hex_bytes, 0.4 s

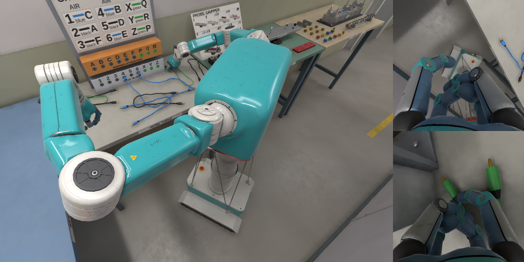R -178 747 1154, -51 79 34, 67 62 -42, 0, tips 0 16 97, 7 0 121, 0 -16 73, -8 0 121. L -349 482 407, -13 98 15, -67 -20 72, 0, tips 0 -16 97, 15 0 123, 0 16 73, -15 0 123. Base. Camera 1597, 1 78 62, 100 -1 0

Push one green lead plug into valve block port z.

8217A37588127F9803FFF800800800800800800800800800800800800801804803800800800FFF800800800800800800800800800800800800800800800
